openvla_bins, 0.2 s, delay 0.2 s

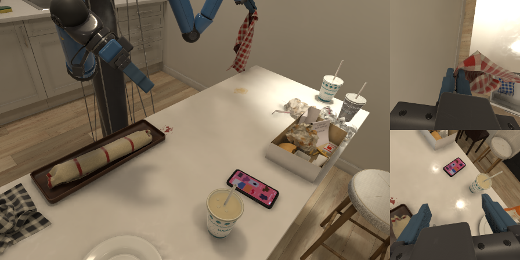R -128 -116 638, 67 64 38, 29 24 -93, 94. L 294 -614 1281, 63 50 60, -61 79 -3, 7. Base. Camera 1560, 9 -77 -63

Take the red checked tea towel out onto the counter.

128 128 128 128 128 128 255 134 145 103 114 131 127 14 128 128 128
